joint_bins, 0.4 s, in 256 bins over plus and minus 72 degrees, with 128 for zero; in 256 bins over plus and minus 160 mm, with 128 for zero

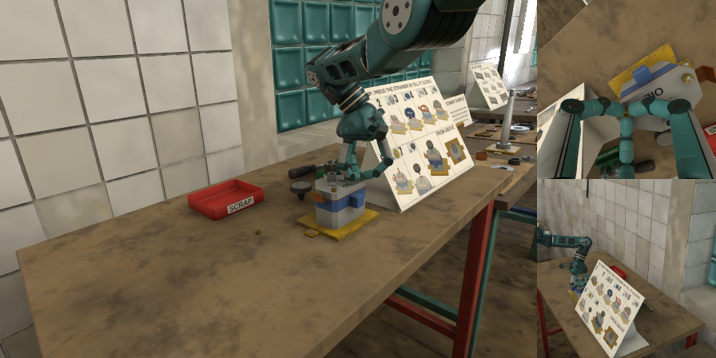R joints 15 43 39 -30 -109 -52, 518 -171 91, 0 1 -100, 83 55 0, 8, tips 0 -12 136, 11 6 137, -11 6 136. Torso joints 841. Base. Camera 70 353 346, 79 -51 -34, -56 -82 -8

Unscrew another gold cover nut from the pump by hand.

125 105 170 116 160 54 0 128 131 126 124 126 125 132 125 125 128 128 128 128
